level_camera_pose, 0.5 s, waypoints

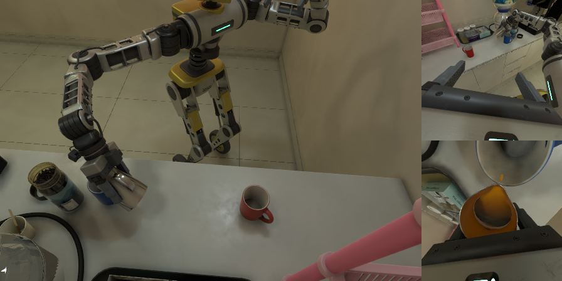R -230 624 300, 41 82 -40, 8 41 91, 79. L 242 353 824, -51 43 -74, -74 22 64, 110. Camera 749, 2 80 60, 100 -2 0
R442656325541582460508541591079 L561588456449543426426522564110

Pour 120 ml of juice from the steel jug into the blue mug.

R442655325550574455513545588070
